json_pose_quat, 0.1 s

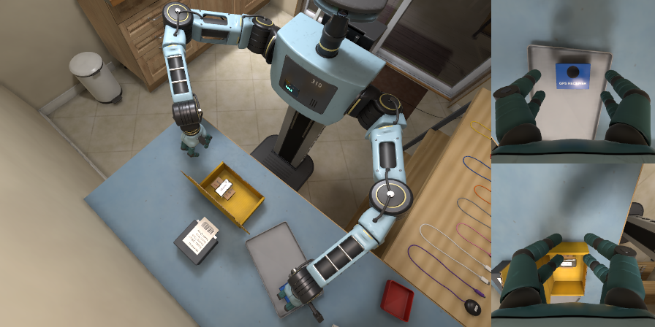R 469 -187 174, 0 0 -100, -100 0 0, 30, tips 19 -23 131, 19 23 131, -19 24 131, -19 -23 131. L 609 410 94, 7 23 -97, 95 -31 0, 91, tips 19 53 131, 19 -54 131, -19 -53 131, -19 53 131. Base. Camera 658 185 963, -30 -23 -93, -66 75 3
{"right": {"position": [0.469, -0.187, 0.174], "rotation": [0.001, -0.708, 0.706, -0.001], "gripper": 0.030, "thumb": [0.019, -0.023, 0.131], "index": [0.019, 0.023, 0.131], "middle": [-0.019, 0.024, 0.131], "ring": [-0.019, -0.023, 0.131]}, "left": {"position": [0.609, 0.410, 0.094], "rotation": [0.072, -0.803, -0.584, -0.098], "gripper": 0.091, "thumb": [0.019, 0.053, 0.131], "index": [0.019, -0.054, 0.131], "middle": [-0.019, -0.053, 0.131], "ring": [-0.019, 0.053, 0.131]}, "base": [0.000, 0.000, 0.000]}

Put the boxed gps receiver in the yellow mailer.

{"right": {"position": [0.470, -0.187, 0.174], "thumb": [0.019, -0.024, 0.131], "ring": [-0.019, -0.024, 0.131]}, "left": {"position": [0.609, 0.408, 0.053], "rotation": [0.071, -0.805, -0.581, -0.098], "index": [0.019, -0.054, 0.130], "middle": [-0.019, -0.054, 0.131], "ring": [-0.019, 0.054, 0.131]}}
